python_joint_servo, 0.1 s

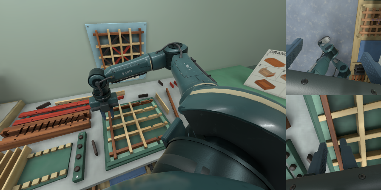R joints 100 52 -107 110 -87 79 87, 433 -223 92, 0 1 -100, -51 -86 -1, 25. L joints 99 94 -93 128 -87 95 81, 309 387 147, 0 0 -100, 72 -69 0, 110. Torso joints 402. Base. Head -50 38. Camera 85 -66 492, 51 -60 -62, -77 -64 0
right.servo_j([1.742, 0.902, -1.874, 1.914, -1.520, 1.370, 1.524])
right.gripper.move(0.025)
left.servo_j([1.727, 1.633, -1.618, 2.234, -1.515, 1.661, 1.413])
left.gripper.move(0.110)
torso.move(0.402)
base.move(0.000, 0.000, 0.000)
head.move(-0.873, 0.663)

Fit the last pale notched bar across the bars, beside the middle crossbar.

right.servo_j([1.767, 0.898, -1.859, 1.916, -1.500, 1.407, 1.528])
